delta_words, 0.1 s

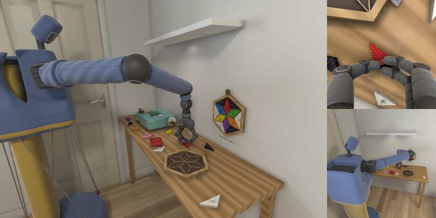R 131 520 1020, 0 100 0, -86 0 51, 3, tips 0 -15 158, 15 14 160, -15 8 160. Base. Camera 1355, -1 27 96, 100 4 0

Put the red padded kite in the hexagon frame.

R up 4 close 3t500504498i500496499m500501499
